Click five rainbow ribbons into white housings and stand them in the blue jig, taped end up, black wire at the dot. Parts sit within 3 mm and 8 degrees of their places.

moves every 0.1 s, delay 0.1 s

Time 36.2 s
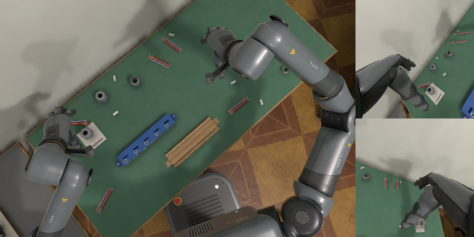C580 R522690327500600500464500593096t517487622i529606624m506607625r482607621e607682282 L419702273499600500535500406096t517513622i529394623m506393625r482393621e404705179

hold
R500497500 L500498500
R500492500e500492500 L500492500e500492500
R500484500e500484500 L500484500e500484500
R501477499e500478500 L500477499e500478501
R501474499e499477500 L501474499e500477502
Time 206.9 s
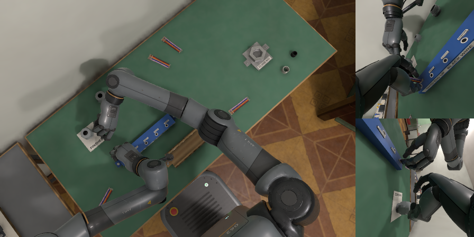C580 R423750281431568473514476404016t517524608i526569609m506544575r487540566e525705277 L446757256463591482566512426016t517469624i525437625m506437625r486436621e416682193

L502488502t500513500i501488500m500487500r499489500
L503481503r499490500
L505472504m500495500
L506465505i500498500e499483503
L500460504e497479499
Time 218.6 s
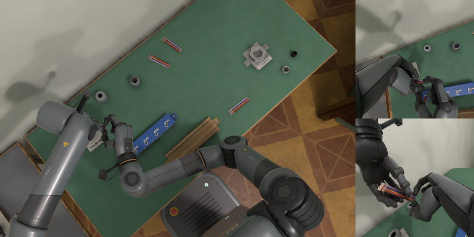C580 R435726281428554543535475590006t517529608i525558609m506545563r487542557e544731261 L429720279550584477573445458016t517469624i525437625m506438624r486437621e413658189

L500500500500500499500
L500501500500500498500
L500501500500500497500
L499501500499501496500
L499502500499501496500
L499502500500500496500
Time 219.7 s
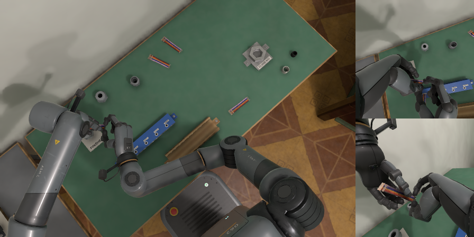C580 R435726281428554543535475590006t517529608i525558609m506545563r487542557e544731261 L429721280557578476567438458015t517469624i525437625m506438624r486437621e413660189

Lt500494500i500505500m500505500r500505500
hold
Lt500494500i500505500m500505500
Lt500494500i500505500m500505500r500505500
Lt500494500i500505500m500505500r500505500
Li499505500m500505500r500505500
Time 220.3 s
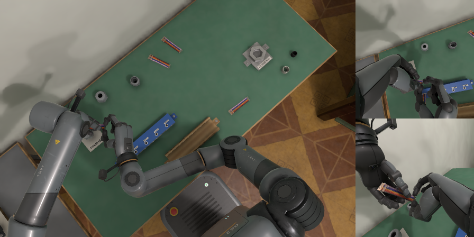C580 R435726281428554543535475590006t517529608i525558609m506545563r487542557e544731261 L429721280557579476567439458003t517463624i524443625m506443625r486442621e413660189

Lt501493498i500503499m500502499r501506500
Lt503479491i499510496m500505497
Lt505467482i499516491m500509494
Lt505465480i498519490m500511493
Li498520490m500513493r500501500
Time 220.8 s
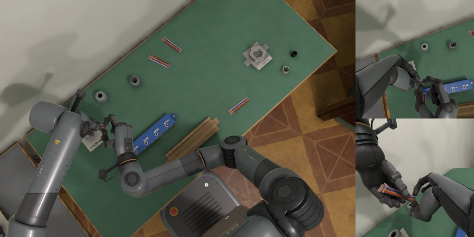C580 R435726281428554543535475590006t517529608i525558609m506545563r487542557e543731261 L429721280557579476567439458000t517458623i524446625m506445625r487450621e413660189

Lt506468482m500514493r500501500
hold
hold
Rt501503499i500497499
Rt499500500i500499500
Rt500499500i500501500
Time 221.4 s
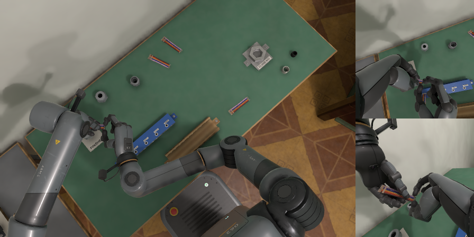C580 R435726281428554543535475590006t517529608i525558609m506545563r487542557e543731261 L429721280557579476567439458000t516457623i524446624m506444625r487451621e413660189

Rt500498500i500502500
Rt500497500i500503500
Rt500493500i501510500m500499505r500499504
Rt500496500m500500506r500499505
Rm500500506r500499505
Rt500501500m500500506r500500506
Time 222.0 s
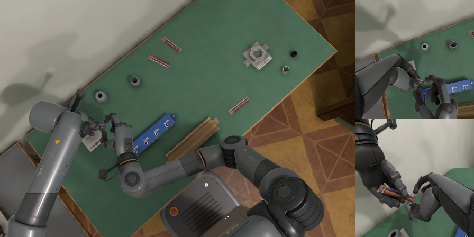C580 R435726281428554543535475590016t517523608i526567609m506544568r487541561e544731261 L429721280557579476567439458000t516457623i524446624m506444625r487451621e413660189

Rm500499505r500499505
Rm500499504
Rm500500502r500500502
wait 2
R503498498
R505497497 Le501495502
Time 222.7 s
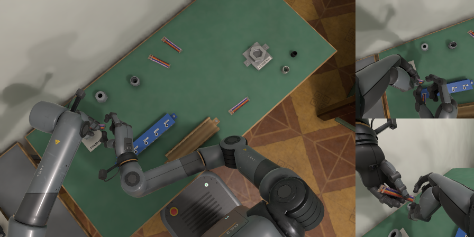C580 R435726281428554543535475590016t517524608i526569609m506544575r487540567e544731261 L429721280557579476567439458000t516457623i524446624m506444625r487451621e413660189

R504498498 Le503485503
Le505477504
L500499499500500500500t507469483m500515492e506475503
Le508474504
Le510474506
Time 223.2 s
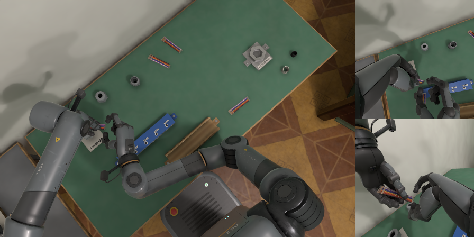C580 R437726280428554543535475590016t517524608i526569609m506544575r487540567e544732261 L429721280557578476567438458000t516457623i524446624m506444625r487451621e415652190

R500499500 Le512474508
R501497499500499500500 L499500500e511479507
R503492494502498500500 L498500501
R503486488504496500500e502497506 L497500500
R496478480507491501500e499494509 L495500501499500501500
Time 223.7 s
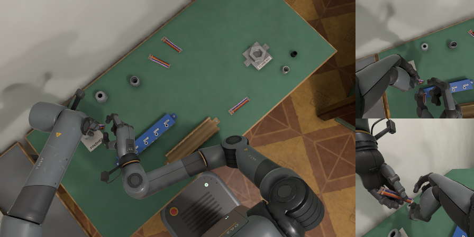C580 R437724279427554542534474591016t517524608i526569609m506544575r487540567e545732261 L429721280557578476567438458000t517457623i524446624m506444625r487451621e420641193

R488471474510487501500e495492511 L496501501499501503500
R481466469514483501500e490488513 L505506502498503508500
R476463464517480501500e487484515 L516510501497504514500
R476463460518480501500e485482515 L529516499497506521500
R478464457519480501500e484480515 L539522496498509527500
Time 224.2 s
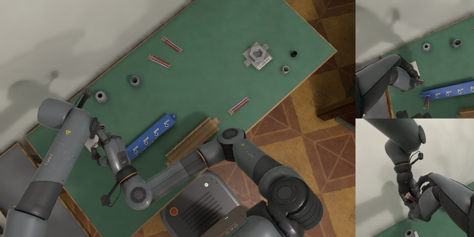C580 R429708264416544533511455589016t517524608i526569609m506544575r487540567e541726267 L430723280547583471572445458000t517457623i524446624m506444625r487451621e423639196

R482465454521479502500e485479515 L543526490500512530500e529487526
R485467451522480502500e485478514 L541528485502514530500
R489472453521482501500e486479512 L537530479505515528500
R494484470513489501500e491486507 L530528477507515524500
R498495489505496501500 L517517485505509513500
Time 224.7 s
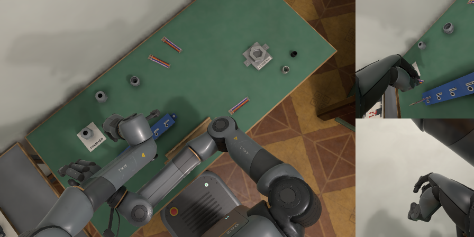C580 R420689238407533516484425564016t517524608i526569609m506544575r487540567e532715274 L449738274491594468579487440000t517457623i524446624m506444625r487451621e438632210

hold
L500501501500500500500
hold
hold
hold
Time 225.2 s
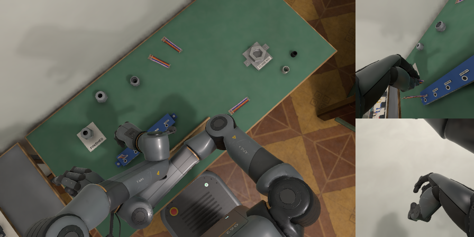C580 R419688236406531514483422560016t517524608i526569609m506544575r487540567e531713275 L453742271477594474574499433000t517457623i524446624m506444625r487451621e443633214

hold
R501500500
Lt507469484i498521490m500515492
hold
hold
R507499497
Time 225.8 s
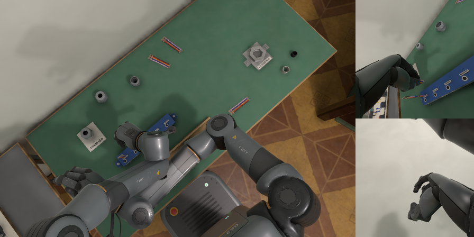C580 R420688236406531514483422560016t517524608i526569609m506544575r487540567e532714275 L453742271478594474575499433000t517457623i524446624m506445624r487451621e443633214

R515499495500501499500
R527499491500503498500
R538498487500505498500e510510497 L501500500500501500500
R533499489500505499500e507508497 L505500500499504499500
R516500495 L508500500498506499500
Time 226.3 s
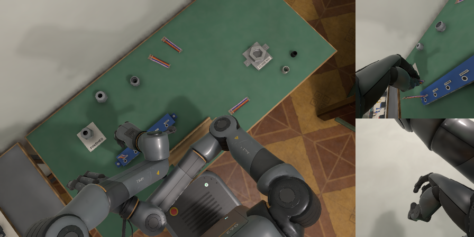C580 R431688232407533517483422561016t517524608i526569609m506544575r487540567e535717274 L453742271478594474574499433000t517458623i524446624m506445624r487451621e443633214

L506500501
R499500500 L502500501500502500500
hold
hold
hold
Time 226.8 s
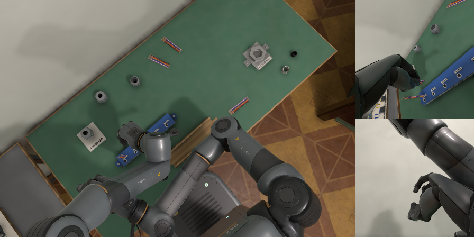C580 R435688231408534520485422561016t517524608i526569609m506544575r487540567e536718274 L455742271477594474570497428000t517458623i524446624m506445624r487451621e443633214

Le511492502
Le523484505
Le529481505
Le531483504
R505501498 L500503496501500502500e526490504
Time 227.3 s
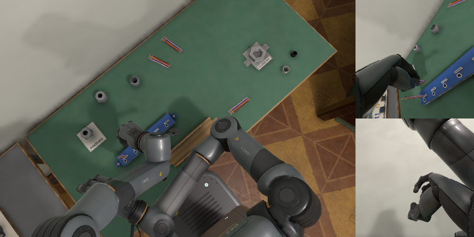C580 R435688231408533520485422561016t517524608i526569609m506544575r487540567e536718274 L455742271477594474570497428000t517458623i524446624m506445624r487451621e451627215

R510502496500501499500 L501507492502501505500e517497506
R520506493501503498500 L502512489504502507500e518502509
R500500500500500500500 L500500500500500500500e500500500
hold
hold
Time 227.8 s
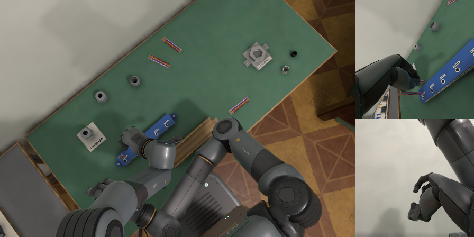C580 R439689230408534521485422561016t517524608i526569609m506544575r487540567e537719273 L456744268472593476569503428000t517458623i524446624m506445624r487451621e460625217

hold
hold
L501498500
L500493500
L500485500
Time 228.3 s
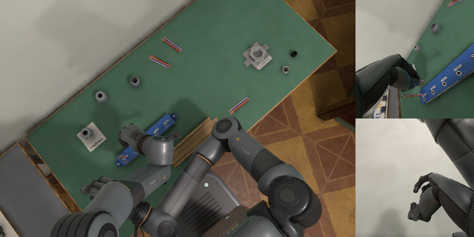C580 R437688230408534520485422561016t517524608i526569609m506544575r487540567e537718274 L456743269473593475569501428000t517458623i524446624m506445624r487451621e458625217

L500472499
R500499499501500500500 L500459499
R500498500504500501500 L500448500e500470472
R499498501508500501500 L501442500e501469468
R498500503515500502500 L501440500e499472466
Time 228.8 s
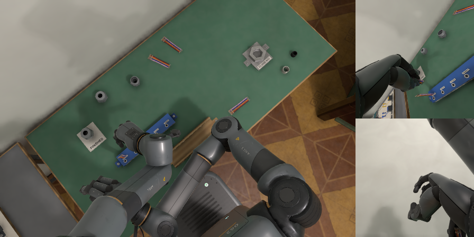C580 R437688230408533521485421559016t517524608i526569609m506544575r487540567e537718274 L455726269473593476569501428000t517458623i524446624m506445624r487451621e457614207

R497502504522499504500 L500439500e498477466
R496503507528499504500 L500439500e498481467
R495505509532499504500 L500440500e499484470
R496507511534498504500 L500446500e500488476
R497510514534498503500 L501455500e494495483
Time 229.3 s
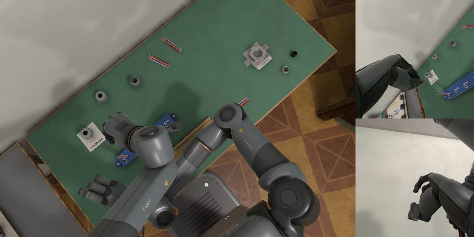C580 R435688233406515531491402520016t517524608i526569609m506544575r487540567e538707284 L455693269473593476569501428000t517458623i524446624m506445624r487451621e456602189

R496513518534499502500 L501468501e488502491
R495516521534499501500 L500480501e491502495
R495520525534499501500 L499491501t506469484i498521489m500515491
R496523529534499501500 L500497500
R496526534533499499500
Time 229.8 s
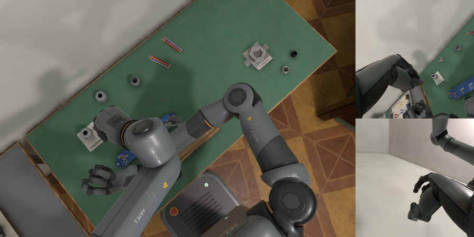C580 R433695243405490531496410456016t517524608i526569609m506544575r487540567e543690294 L455677269473593476569501428000t517458623i524446624m506445624r487451621e453600183

R497527539533499498500
R498528543533500497500e500472505
R499529546533500496500e497473503
R499529546533499496500
R499530546533498495500
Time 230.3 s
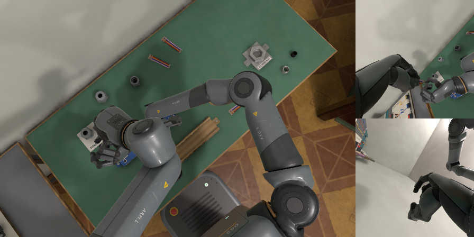C580 R431710264405476518495454412016t517524608i526569609m506544575r487540567e544675297 L456677269473593476569501428000t517458623i524447624m506445624r487451621e453600183

R497530544533497495500
R496528544533497495500
R496525546533498495500
R496521549533499495500
R497515547530499496500
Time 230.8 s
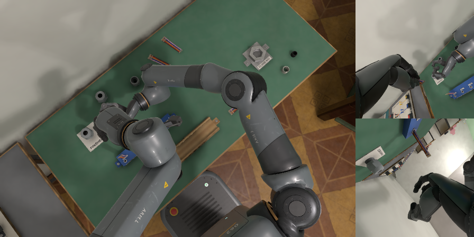C580 R430726289403478498499515401016t517524608i526569609m506544575r487540567e537669295 L456677269473593475569501428000t517458623i524447624m506445624r487451621e453600183

R498510542525499496500
R498507530518500497500
R499505519512501498500
R499502509
R500500503
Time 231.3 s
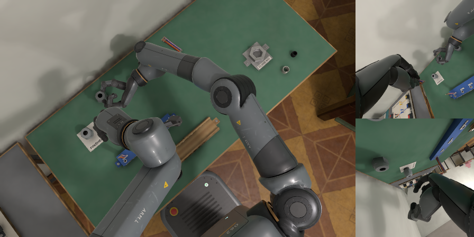C580 R428732308402486488502554416016t517524608i526569609m506544575r487540567e531668293 L456677269473593475569501428000t517458623i524447624m506445624r487451621e453601183

R500500499500500500500
R500500499
R500500499
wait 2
L500502499
L500506497501500501500
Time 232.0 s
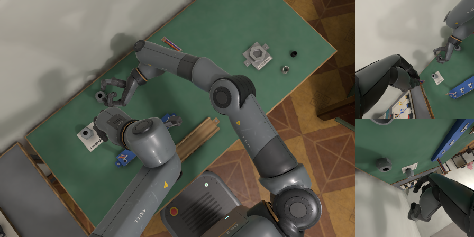C580 R428732308402486488502555417016t517524608i526569609m506544575r487540567e530668292 L456677269473593475569501428000t517458623i524447624m506445624r487451621e453601183

L500517496501501503500
L500529496501501503500
L500544496501501503500
L500554496502501503500e504509523
L501560496502501502500e506513529
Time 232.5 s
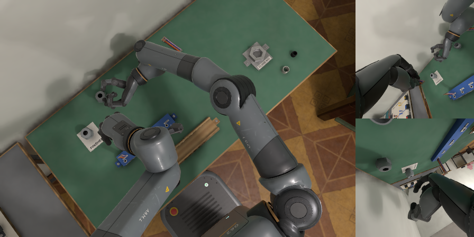C580 R428732308402486488502555417016t517524608i526569609m506544575r487540567e530668292 L456690268469592477568505427000t517458623i524447624m506445624r487451621e453602187

L501561497e505518533
L500562497501501501500e504523536
L500562497e504528538
L500561498501501501500e504532537
L500559498e503536534
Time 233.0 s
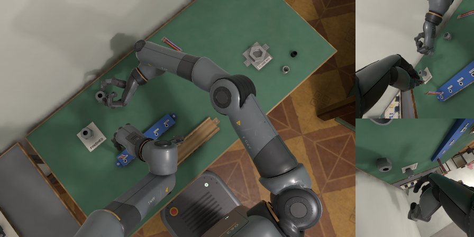C580 R428732308402486488502555417016t517524608i526569609m506544575r487540567e530668292 L456723266466592479567508426000t517458623i524447624m506445624r487451621e456613205

L500552499501500501500e504535529
L500544499e504532524
L501533499
L501523499
L500514500
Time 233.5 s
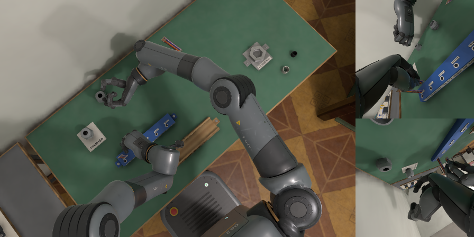C580 R428732308402486488502555417016t517524608i526569609m506544575r487540567e530668292 L456749265464591480567510427000t517458623i524447624m506445624r487451621e458630220

L499508500
hold
hold
hold
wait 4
L501500499502500499500
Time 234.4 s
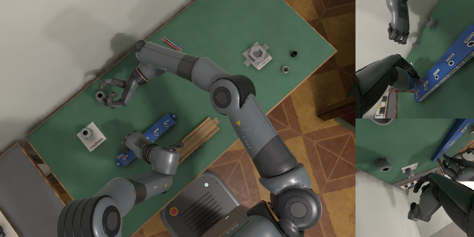C580 R428732308402486488502555417016t517524608i526569609m506544575r487540567e530668292 L456754265465591480567510427000t517458623i524447624m506445624r487451621e457634222

L501501498503500499500
L501502498503500499500
L501502499503500498500
hold
hold
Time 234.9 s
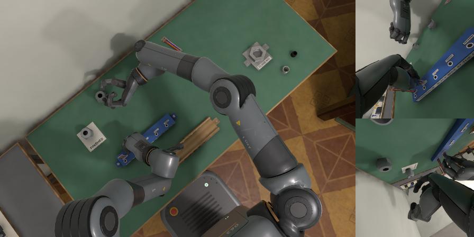C580 R428732308402486488502555417016t517524608i526569609m506544575r487540567e530668292 L456754265467593485567512427000t517458623i524447624m506445624r487451621e456634222

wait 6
L500501500501500500500
L500502500
L500503500
hold
L500501500
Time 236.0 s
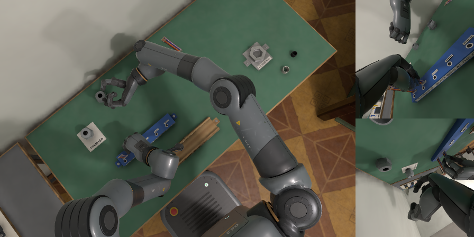C580 R428732308402486488502555417016t517524608i526569609m506544575r487540567e530668292 L456755265467593486567513427000t517458623i524447624m506445624r487451621e456635222

hold
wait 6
L500501499
hold
L500502499
L500503499e496507501
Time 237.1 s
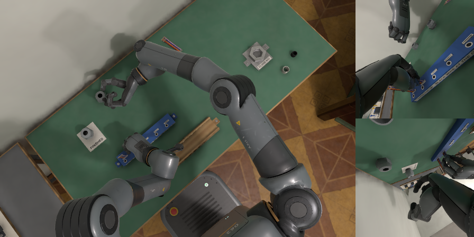C580 R428732308402486488502555417016t517524608i526569609m506544575r487540567e530668292 L456756265467593485567513427000t517458623i524447624m506445624r487451621e456635222

L500505499e491509500
L500507498e492510501
L500509497e494510502
L500511496
L500513496t506466481i498519490m500511495
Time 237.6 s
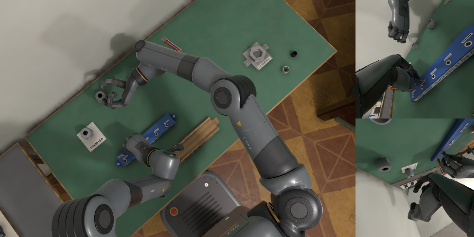C580 R428732308402486488502555417016t517524608i526569609m506544575r487540567e530668292 L456756265466593486567514427000t516458623i524447624m506445624r487451621e453638222

L500515495
L500517495
L499517495
L499517495498500499500
L499516495
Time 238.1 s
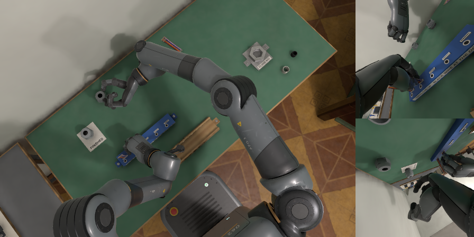C580 R429732308402486488502556417016t517524608i526569609m506544575r487540567e530668292 L457757264465593487567515427000t514454621i524444625m506442625r487451621e453639222

hold
Lt508472484m500516493
hold
hold
hold
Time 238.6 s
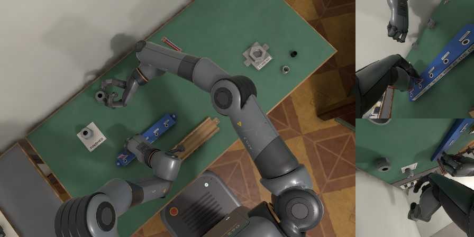C580 R429732308402486488502556417016t517524608i526569609m506544575r487540567e530668292 L457758264465593487567516427000t514452621i524443625m506440626r487451621e453640223

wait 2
L499515494
hold
L500514494
L500512494
L501510494
L501508495
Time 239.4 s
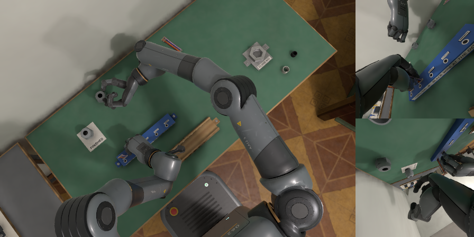C580 R429732308402486488502555417016t517524608i526569609m506544575r487540567e530668292 L457758264465593487567516427000t514452620i524442625m506440626r487451621e453640223

L501505496
L501503497
L501502498
L502501498
hold
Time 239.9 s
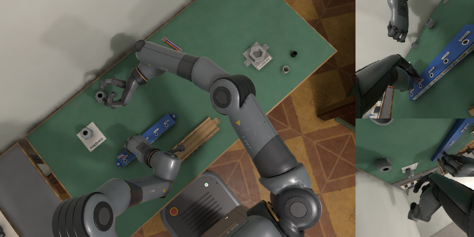C580 R428732308402486488502555417016t517524608i526569609m506544575r487540567e530668292 L457758264466593486567514427000t515452621i524442625m506440626r487451621e453639222

hold
hold
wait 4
L501501498t503485494i499513496m500509497
L500501499t500501500i500501500m500501500
Li500499500m500499500r500499500
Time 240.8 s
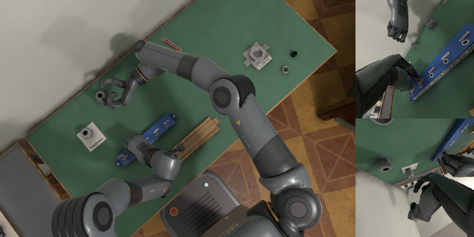C580 R428732308402486488502555417016t517524608i526569609m506544575r487540567e530668292 L457757264466593486567514427000t514453621i524442626m506440627r487451621e453639222

Lt500501499i500499499m500498499r500498500
Lt500501499i500498499m500498499r500497500
Lt500502500i500498500m500497500r500496500
Lt501511501i501494499m500495499r499489500
Lt502513503i500495500m500498499r499491500
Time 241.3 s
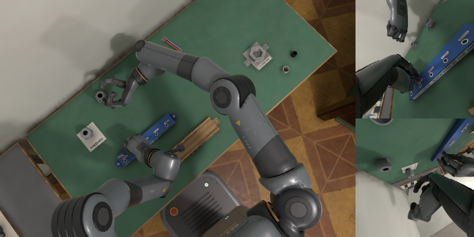C580 R428732308402486488502555417016t517524608i526569609m506544575r487540567e530668292 L457758264466593485567513427002t514456621i525438625m506436626r487447621e453639222

Lt502511502i500499499m500500498r499491500
Lm500502499
Lt501503501i500502500
hold
Lm500501500
hold
Rt500497500i500502500 Lt500503500i500498500m500498500r500497500
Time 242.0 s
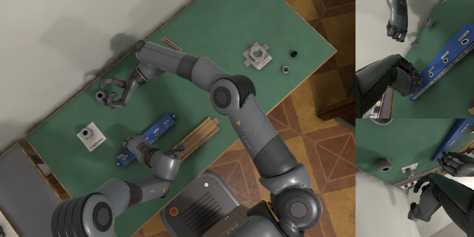C580 R428732308402486488502555417016t517524608i526569609m506544575r487540567e530668292 L457758264466593485567513427017t517470624i525436625m506436625r486437621e453639222

R501499501503502501500 L500498500t500508500i501492500m500492500r499492500
R503498504507504503500t500498500i500502500 L501495500t500513500i501487500m500487500r499489500
R506496508513507506500 L502489501r499489500
R509495510519510507500 L503483502e504487495
R511495513525513508500 L505475504r500497500
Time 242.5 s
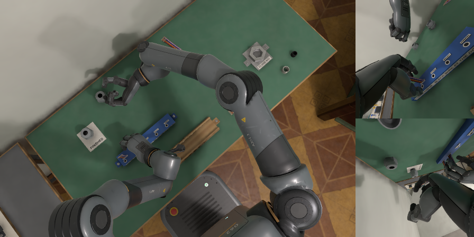C580 R430731311402481494492567426019t517522608i526571609m506544575r487540567e534664294 L457754264466593485567513427041t517481624i526424625m506424625r485425621e452637221

R513496516528514508500 L507469506
R515498517530514505500 L508467506
R516500517531514501500 L508469506
R516500517532514498500 L506477505e504485492
R516501517531513496500 L504485503
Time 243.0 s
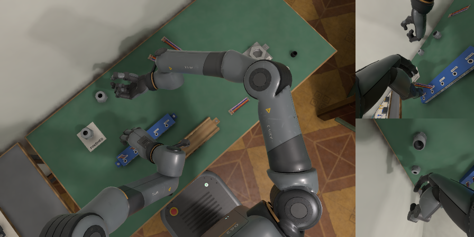C580 R437729320404472506471593476019t517522608i526571609m506544575r487540567e550659299 L461738268467593486567513427043t517483624i526423625m506423625r485423621e453626216

R515502514525510494500
R512503511520508493500
R509503508517506493500 L500500500
R512504509518506490500
R517503514523508485500e530540493
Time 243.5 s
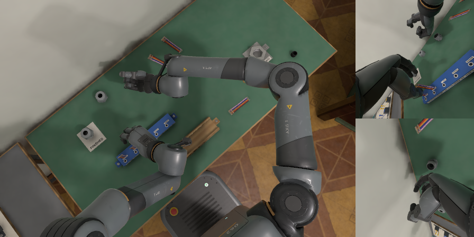C580 R444731327403480511482596520019t517522608i526571609m506544575r487540567e567671301 L462736268467593485567513427043t517483624i526423625m506423625r485423621e454624214

R522503518525509481500e521524494
R521501519525508478500e508505498
R520504516522507475500e497490502
R519505515519505472500e491483504
R520507514516504470500
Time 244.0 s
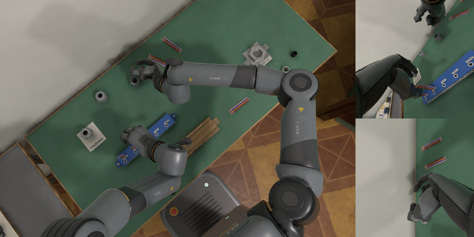C580 R456735336403513522523577559019t517522608i526571609m506544575r487540567e576680299 L462736268466593485567513427043t517483624i526423625m506423625r485423621e454624214

R521508514512502468500
R520508513509500467500
R520510512506499466500
R519512511503498465500
R519513510499497465500
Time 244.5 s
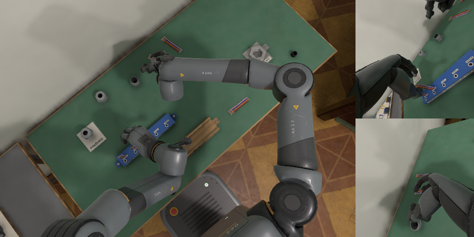C580 R468742343426561529559538571019t517522608i526571609m506544575r487540567e570672300 L462736268466593485567513427043t517483624i526423625m506423625r485423621e454624214

R519514510496496466500
R520515510493494467500
R519517509490493468500
R518521508488493470500
R515522506488494475500
